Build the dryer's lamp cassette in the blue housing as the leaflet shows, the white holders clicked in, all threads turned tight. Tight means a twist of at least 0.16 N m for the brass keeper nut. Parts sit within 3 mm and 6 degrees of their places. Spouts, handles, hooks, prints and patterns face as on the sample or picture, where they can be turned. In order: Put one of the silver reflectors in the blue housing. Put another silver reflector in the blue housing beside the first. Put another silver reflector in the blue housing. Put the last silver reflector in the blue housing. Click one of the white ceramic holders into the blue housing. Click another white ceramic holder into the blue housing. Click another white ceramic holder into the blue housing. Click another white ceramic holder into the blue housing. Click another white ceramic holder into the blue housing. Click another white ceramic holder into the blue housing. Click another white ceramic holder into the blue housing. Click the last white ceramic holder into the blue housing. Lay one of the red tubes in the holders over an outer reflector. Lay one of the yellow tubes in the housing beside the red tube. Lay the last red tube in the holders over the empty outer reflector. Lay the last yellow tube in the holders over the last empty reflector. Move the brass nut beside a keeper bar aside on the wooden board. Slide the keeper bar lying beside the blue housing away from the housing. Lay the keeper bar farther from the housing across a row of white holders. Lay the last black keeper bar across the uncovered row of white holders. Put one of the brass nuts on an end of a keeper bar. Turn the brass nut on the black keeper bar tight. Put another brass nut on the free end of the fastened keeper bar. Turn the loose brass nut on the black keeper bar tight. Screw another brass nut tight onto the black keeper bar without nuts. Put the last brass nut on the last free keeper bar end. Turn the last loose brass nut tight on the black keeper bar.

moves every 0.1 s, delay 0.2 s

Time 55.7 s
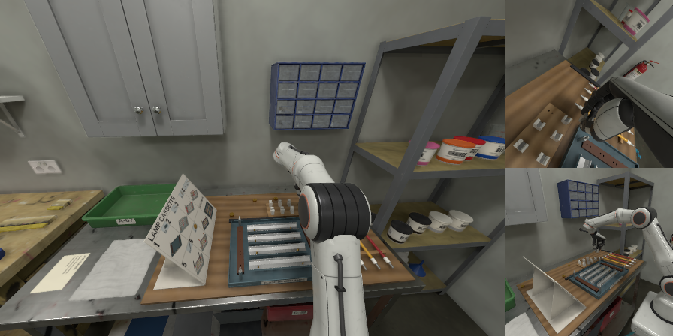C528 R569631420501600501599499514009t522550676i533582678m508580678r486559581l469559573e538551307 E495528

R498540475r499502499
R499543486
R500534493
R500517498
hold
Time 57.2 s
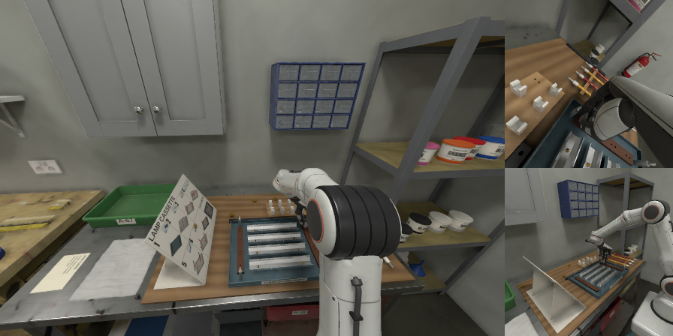C528 R568653401501600499599500516009t521551676i533582678m508580678r485561579l469559572e537546297 E495528

R500512498
R500514498
R501512498t505538483m500481490
hold
hold
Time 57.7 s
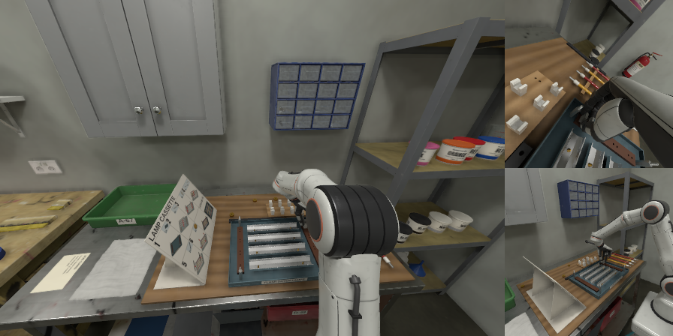C527 R568655402501600500599499516009t521550676i533582677m508580678r485561579l469559572e537546299 E495528

hold
R500508499
R500504499
R500501499
R501499499
R501498499
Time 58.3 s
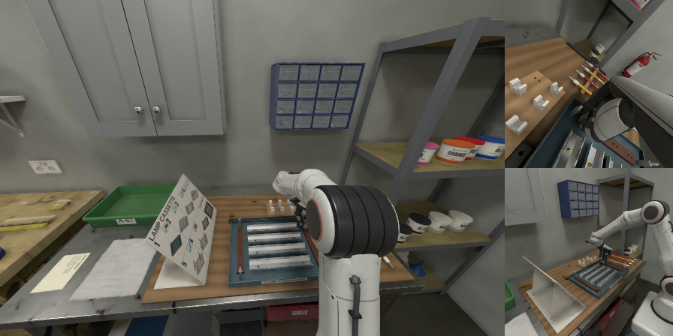C527 R568654401501600499599499516009t522550676i533582677m509580677r485561579l469559572e537546298 E495528

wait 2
R500499499t502520494i499491497m499490496
Rt501500500i500499500m500499500l500500501
Rt500499500i500501500m500501500l500500501
R500500499t500499500i499502500m500502500l501500500
Rt500499499i500502499m500502499l501500500
Rt500498500i500503500m500502500
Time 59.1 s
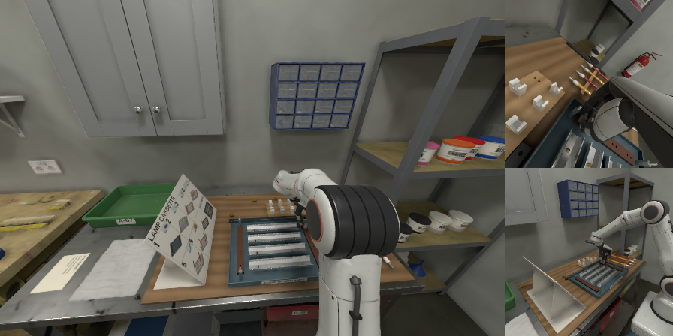C528 R568654401501600499599499516013t522548677i534583678m510581678r485561579l468559573e537546298 E495528

Rt499495500i500506500m500509500r501497504l501498503
Rm500507500r500498504l500498504
Rt500498500i500502500r500497509l501497508
R500497499t500498500i500502500m499503500r500500506
R500487499t500497500i500504500m499504500r500499504l501500505
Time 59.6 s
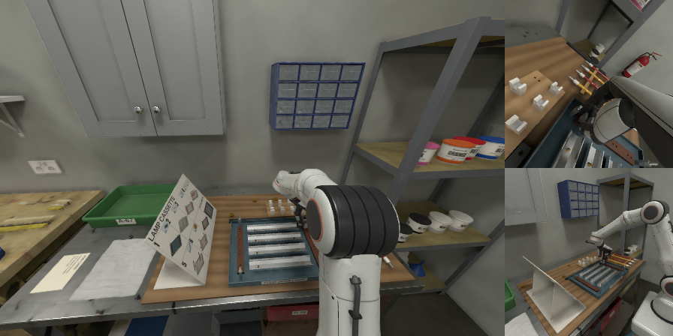C528 R568654401501600499599500516024t521543676i533589677m510589678r486559583l469557575e537546298 E495528

R500473500r500500503l501500502
R500460502m500502500r500500503l501500503
R499455507500501500500r500500503
R496458518500502500500r500500503
R492469529l500500501
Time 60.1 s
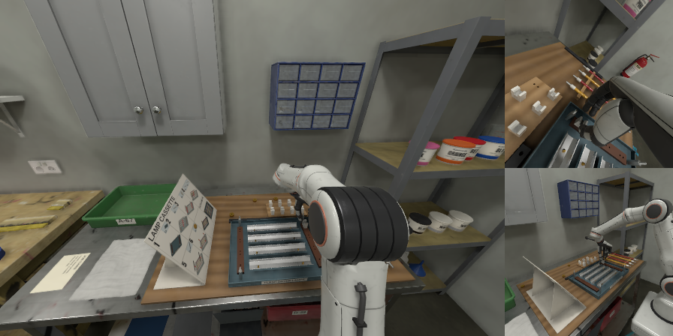C528 R568644402501600499599500516032t521540676i533593677m509593678r486558590l470556582e537544295 E495528

R490488540500502500500r500499502
R489506546500503500500
R489519545500502500500
R489524544501502500500
R490526542502502501500
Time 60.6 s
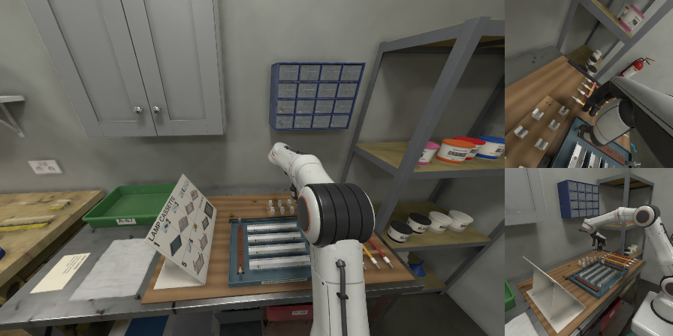C528 R564632419501600499599500511032t521540676i533594677m509593678r486557594l469556584e536552309 E495528

R490526540502502501500
R492525532
R495522521501501500500
R498512510
hold
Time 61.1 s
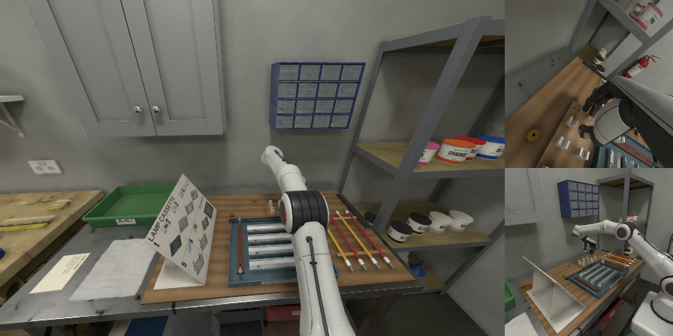C528 R558646441500600499600500508032t521540676i533594677m509593678r486557594l469556585e533573330 E495528

R500499500
hold
R500502499t500502500i500499500m500497500
R500508499t500504500i500497500m500495500
R500514500
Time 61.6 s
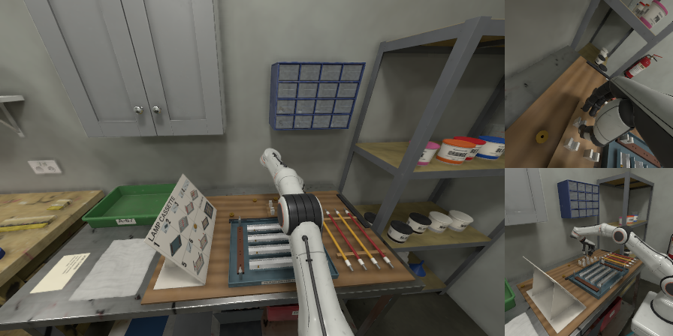C528 R558649444500600500600500507032t521540676i533594677m509593678r486557594l469556585e532576333 E495528

R500518500t500504500i500497500m500495500
R500516499t500503500i500497500m500495500
R500509499t500503500m500495500
Rt500503500i500497500m500495500
Rt500503500i500497500m500495500
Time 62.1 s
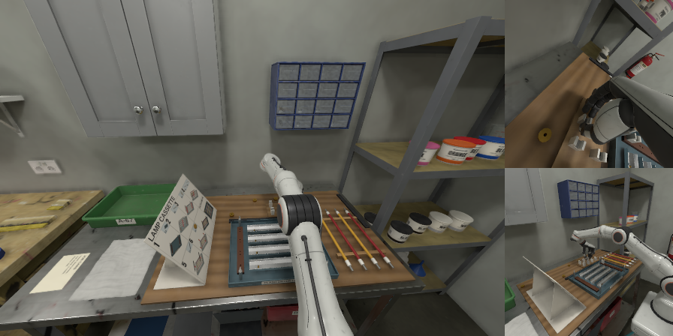C528 R557656444500600500600500507022t521545676i533590678m509586678r486557594l469556585e532578334 E495528

Rt500504500i500497500m500495500
R500499499t500499500i500497500m500500499
Ri500497501m500501500
Ri500497501
Ri500496500
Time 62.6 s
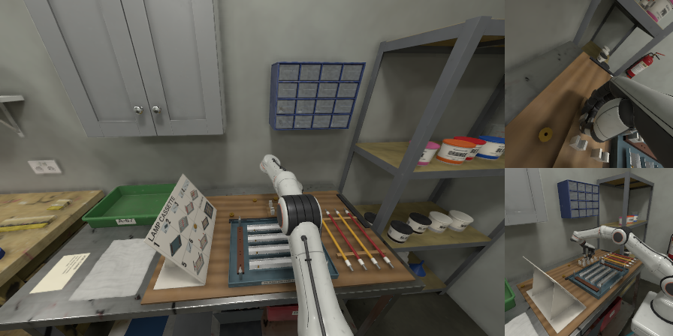C528 R557657444500600500600500507015t522547677i533585678m509582678r486557594l469556585e532578334 E495528

Ri500494500
Rt500507498i500496498m500496498r500500499
R500497499t502522493i498490496m499489495r500501496l501500497
R500488498t504536487i497484493m499483492r500500496l501501496
R501477496t504538485i496482493m499482491r500500496
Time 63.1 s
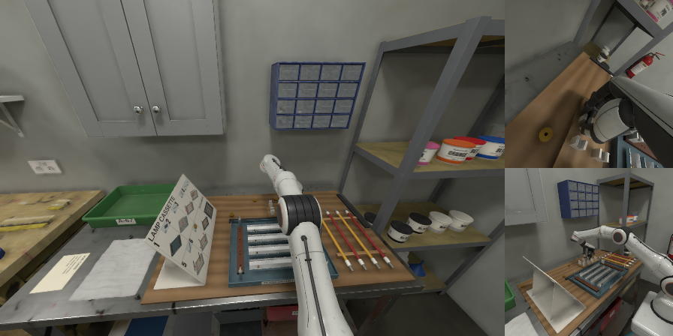C528 R557657444500600500600500507013t521547676i534580678m509581678r486557593l469556584e532578334 E495528

R503465488r500500496l501501496
R505459478i496481492r500500496
R507463465m498482491r500501496l501501497
R508473456500499500500r500501496l500501497
R509481449
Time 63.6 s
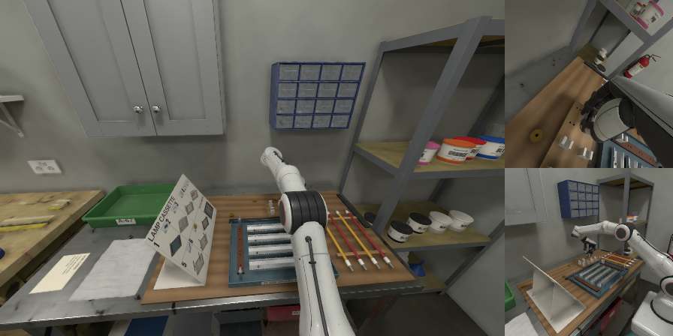C528 R559641437500600501600500507009t522550676i533581678m509581678r486557587l470557578e534565324 E495528

R509487448r500501496l500501497
R510493448499499500500
R511496446r499501497l500501497
R511498445
R510500447499500499500r499502498
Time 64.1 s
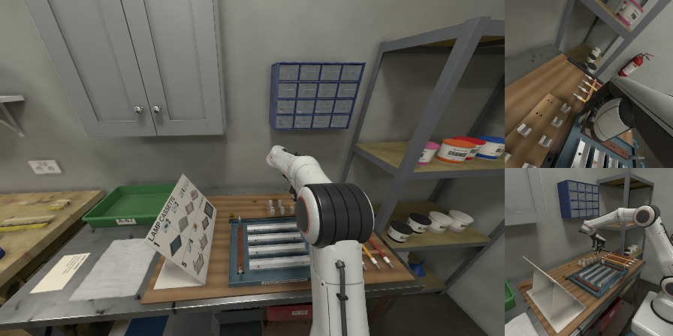C528 R563634410500600501600500509009t521550676i533581678m508581678r486559582l470559574e537545297 E495528

R510506447
R510511447499499500500
R509520453
R507528460
R505533473
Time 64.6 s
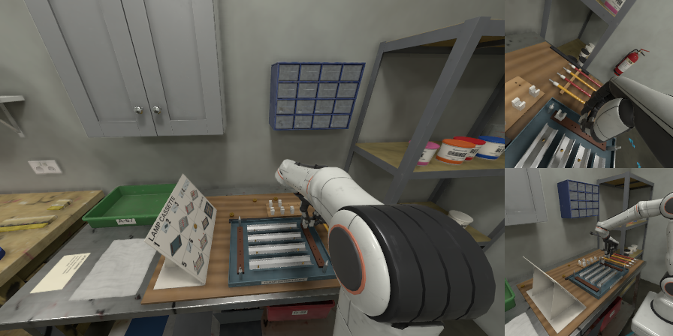C528 R568636384500600502599500511009t521550676i533581678m508581678r486560580l469559572e538539276 E495528

R502529487
R501518496
hold
hold
hold
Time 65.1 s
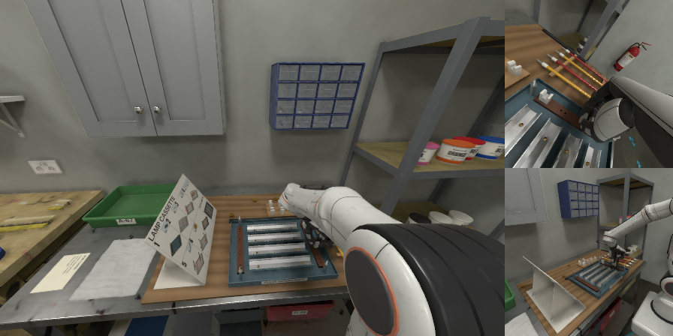C528 R570651371500600501599500511009t521550676i533581678m508581678r485560580l469559572e538538271 E495528

R500505500499500500500
R500509500
R500507500
hold
R500502499499500500500
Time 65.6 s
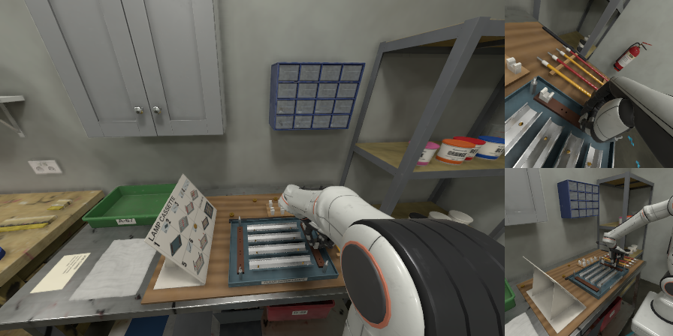C528 R570653372500600500599500511009t521550676i533581678m508580677r485560580l469559572e538538273 E495528

hold
hold
R500506499
R500510499
R500512499
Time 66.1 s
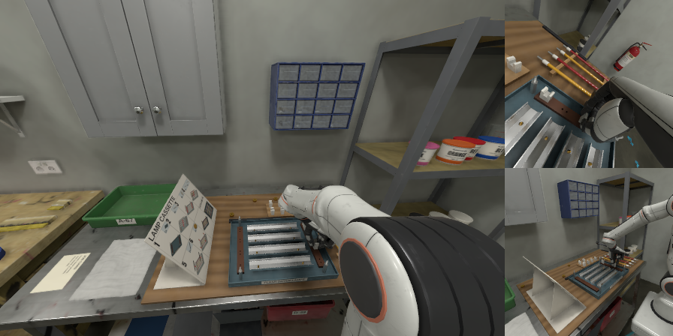C527 R570653372500600499599500511009t521550676i533581678m508580677r485560580l469559572e538539273 E495528

R500513499
hold
hold
R500508499
R500505499
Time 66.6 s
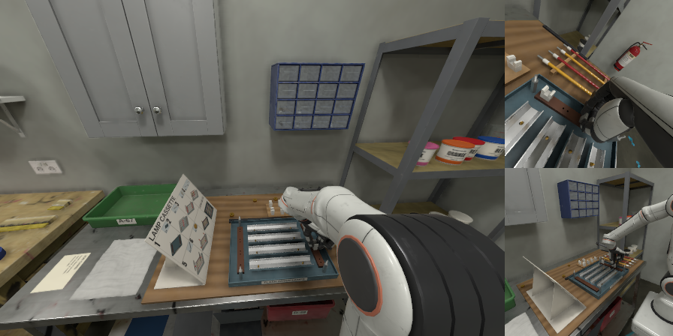C527 R570655372500600500599500510009t521550676i533580678m508580677r485560580l469559572e538539275 E495528

R500502499
R500499499
R500498499
hold
hold
R500499500t502519494i499490497m500491496
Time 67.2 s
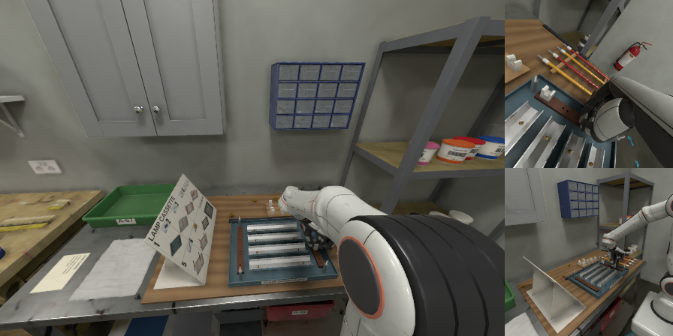C528 R570654372500600499599500510009t521550676i533581678m508580677r485560580l469559572e538539274 E495528

R500500500t501500500i500499500m500499500
Rt500499500i500501500m500501500
Rt500499500i499502500m500502500
Rt500499499i500502499m500502499
Rt500498500i500502500m500502500
Rt500495500i500507500m500507500r500500504l501498503
Ri500506500m501506500r500498505l501496505
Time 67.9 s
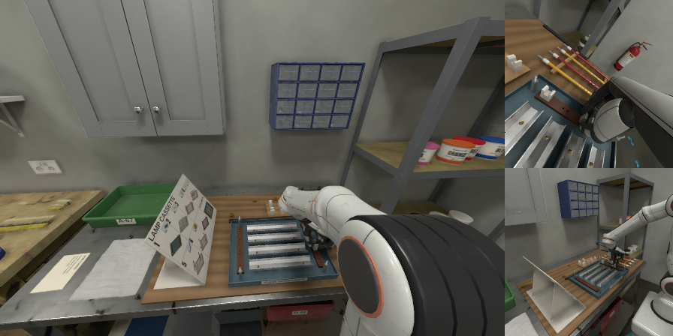C528 R570654372500600499599500511015t521547676i533584678m508583678r485560580l469559572e538539274 E495528

Rt500498500r501496506l501497508
Ri501501500r500498507l500499505
R501493499t500497500i501504500m500505500l501500503
R500481499r500500506l501500502
R493474506r500500503l501500502
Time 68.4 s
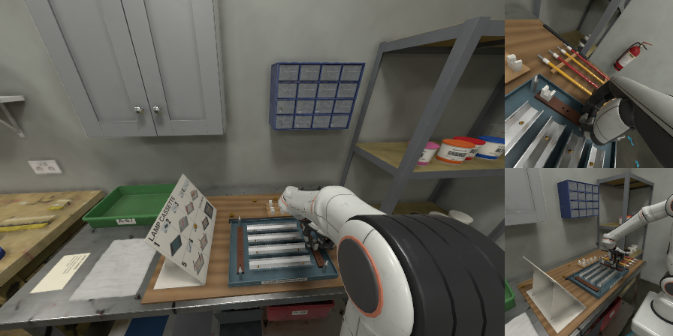C528 R570654372500600499599500511025t521543676i533590678m509589678r486557588l469556580e538539274 E495528

R481474519r500500503l500500503
R471482530500500500500r500500502
R466493533l500500502
R465499537500501500500
R468502537
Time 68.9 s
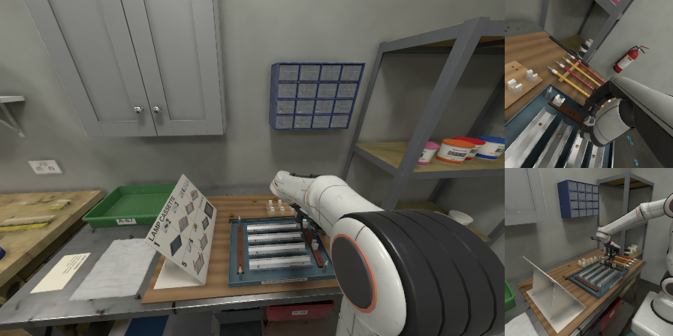C528 R559643383500600500599500510033t521540676i534593678m508594678r486557593l469556584e536540279 E495528

R470502540
R475502542501500501500
R481503546
R488503548
R494502548501501501500
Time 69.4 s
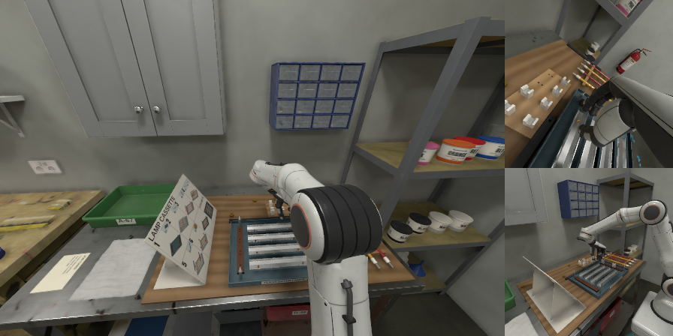C528 R545644403501600499600499509033t521540676i534593678m508594678r486557594l469556584e531546297 E495528

R499501549
R503502548
R505503548
R506505543
R505509533502500500500
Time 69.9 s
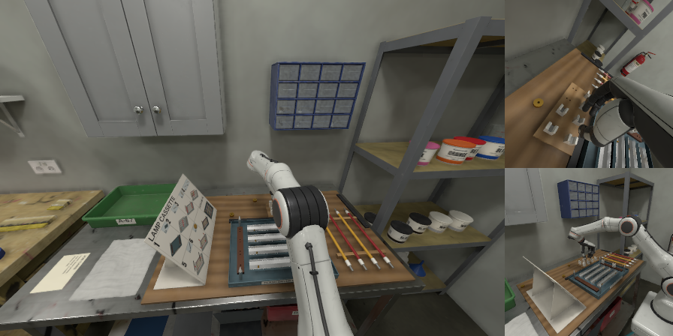C528 R542645430500600498600500507033t521540676i534593678m508594678r486557594l469556584e527562320 E495528

R503509521
R502504509
hold
hold
hold
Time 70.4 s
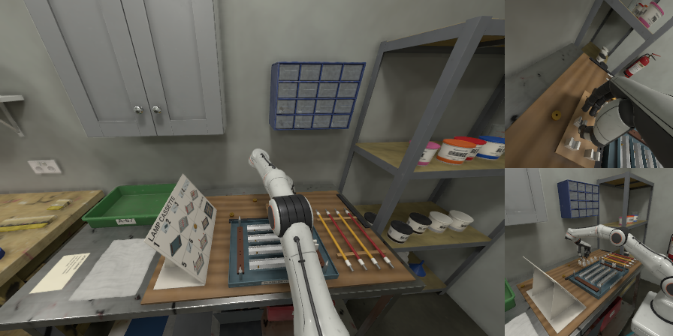C528 R544649443500600500600500507033t521540676i534593678m508594678r486557594l469556584e527577333 E495528

hold
R501507499500504501500t500501500i500499500m500499500
R500514499500506501500t500504500i500496500m500496500
R500519500500505500500
R500517499i500496500m500496500
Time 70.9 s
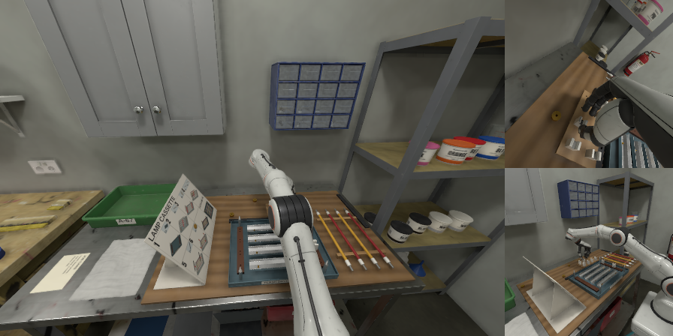C528 R544651443500600500600500503032t521540676i534593678m508594678r486557594l469556584e527578334 E495528

R501510499t500503500i500496500m500496500
Ri500496500m500496500
Rt500503500i500496500m500496500
Rt500503500i500496500m500496500
R500499499t500503500i500496500m500496500
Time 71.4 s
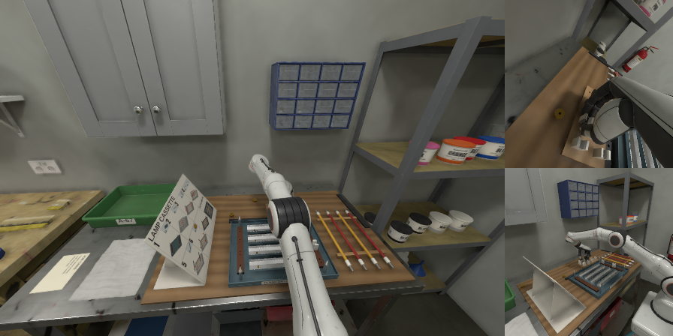C528 R544657443500600500600500500020t521545676i534586678m508587678r486557594l469556584e526581336 E495528

Rt500503500i500495500m501496500
Rt500500501i500495500m500496500
Rt500501500i499500500m501500500
Rt501515495i498495497m499494497r500500498l501500499
Rt503530489i497488495m499488494r500500496l501501496
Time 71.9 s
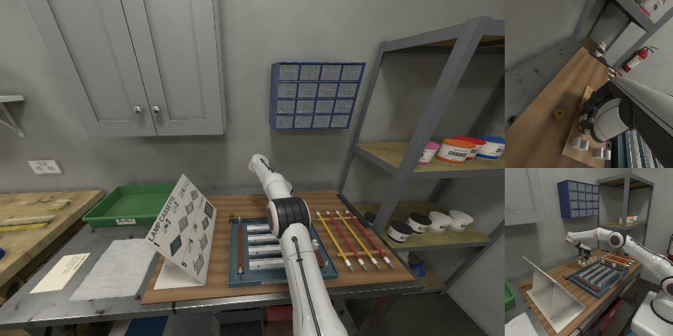C528 R544657443500600500600500501014t521546677i534581678m509582678r486557594l469556584e526581336 E495528

R501498499t504538484i497482493m499483491r500500496
R500488498t504535485m499483491r500500496l501501496
R499477496t504535485i496481492m499482491r500500496l501501497
R493466488r500500496l501501497
R486463477r500501496l500501497
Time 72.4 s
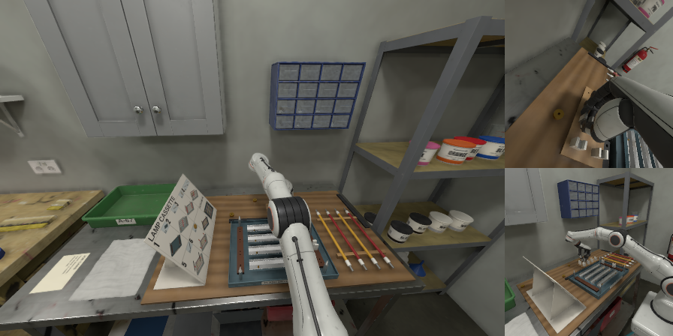C528 R543652443500600500600500500009t522551676i534581678m509582677r486557588l470557579e526580335 E495528

R478469466r500501496l500500497
R473480459500499500500r499501496l500501497
R471489456
R470494454499499500500r499501497l500501497
R470498455
